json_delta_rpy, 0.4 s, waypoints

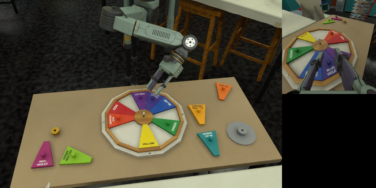R 755 101 86, 64 -52 -56, -63 -78 0, 32. Base. Camera 1513 145 830, -69 -9 -72, -14 99 0

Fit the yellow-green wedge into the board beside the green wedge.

{"arm": {"position": {"x": -0.2, "y": 0.4, "z": 17.2}, "rotation": {"roll": -0.1, "pitch": 0.0, "yaw": 0.0}}}
